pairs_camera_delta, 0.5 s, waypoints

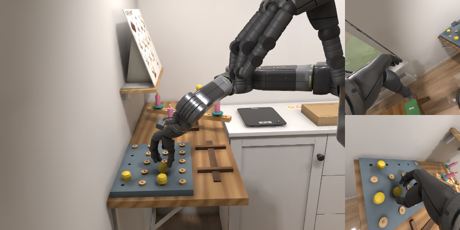R -30 148 940, 0 95 30, -70 -21 68, 38, tips 14 20 125, 23 73 126, 6 73 126, -10 40 66, -21 39 60. L 140 -46 350, 5 94 34, 100 -2 -10, 96, tips 15 12 123, 21 -106 124, 4 -106 125, -13 -107 122, -28 -104 102. Base. Camera 526, -5 -94 -34

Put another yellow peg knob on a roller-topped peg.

R: position x=+1 y=+20 z=+7 grip=-15 thumb thumb_x=+1 thumb_y=+8 thumb_z=+0 index index_x=+0 index_y=-9 index_z=+0 middle middle_x=+0 middle_y=-9 middle_z=+0 ring ring_x=+0 ring_y=+0 ring_z=+0 little little_x=+0 little_y=+0 little_z=+0 | L: position x=+0 y=+0 z=+1 rotation rx=+0.1 ry=+0.0 rz=+0.0 | base forward=+0 left=+0 turn_left=+0.0
